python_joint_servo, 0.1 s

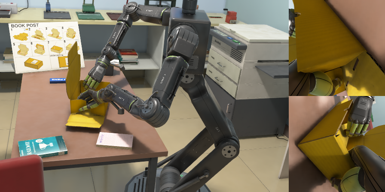R joints 90 37 -133 102 8 -5 36, 475 -87 29, 48 6 -88, -6 100 4, 9, tips 14 37 123, 21 61 125, 4 61 125, -12 60 122, -28 60 109. L joints 20 44 -54 112 10 -33 -31, 475 129 21, 79 15 -60, -14 99 6, 0, tips 15 -45 122, 16 -57 125, 5 -55 124, -13 -51 121, -28 -54 109. Torso joints 433. Base. Camera 138 1577 762, 3 -91 -40, -100 -6 8
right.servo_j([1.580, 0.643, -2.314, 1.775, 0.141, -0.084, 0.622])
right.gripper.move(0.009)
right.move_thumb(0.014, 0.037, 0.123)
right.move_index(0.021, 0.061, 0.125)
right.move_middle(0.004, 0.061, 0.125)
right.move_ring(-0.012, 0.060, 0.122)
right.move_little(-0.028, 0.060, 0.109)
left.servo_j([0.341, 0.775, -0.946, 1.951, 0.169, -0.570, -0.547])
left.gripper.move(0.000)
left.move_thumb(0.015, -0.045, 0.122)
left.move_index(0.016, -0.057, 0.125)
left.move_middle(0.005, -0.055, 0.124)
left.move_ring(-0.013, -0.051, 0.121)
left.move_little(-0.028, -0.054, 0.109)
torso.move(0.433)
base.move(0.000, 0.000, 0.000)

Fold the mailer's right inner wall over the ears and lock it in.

right.servo_j([1.322, 0.796, -2.034, 1.798, -0.020, -0.099, 0.537])
right.gripper.move(0.000)
right.move_thumb(0.020, 0.064, 0.110)
right.move_index(0.020, 0.045, 0.118)
right.move_middle(0.004, 0.052, 0.120)
right.move_ring(-0.012, 0.051, 0.118)
right.move_little(-0.028, 0.061, 0.109)
left.servo_j([0.271, 0.750, -0.909, 1.920, 0.055, -0.509, -0.534])
left.move_thumb(0.020, -0.073, 0.106)
left.move_index(0.020, -0.038, 0.116)
left.move_middle(0.004, -0.048, 0.120)
left.move_ring(-0.012, -0.048, 0.120)
